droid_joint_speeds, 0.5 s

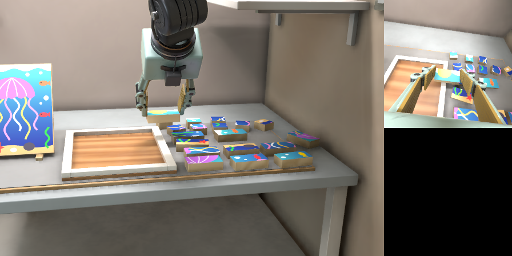R joints 36 45 116 125 28 23, 813 -415 855, 67 -2 -74, -2 -100 1, 79. Torso joints 76. Base. Camera -298 -250 1164, 93 -20 -31, -20 -98 2

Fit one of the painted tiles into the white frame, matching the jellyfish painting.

[-0.37, -0.03, 0.14, 0.60, -0.01, -0.30, 0.61, 0.000, 0.000, 0.000, 0.000]
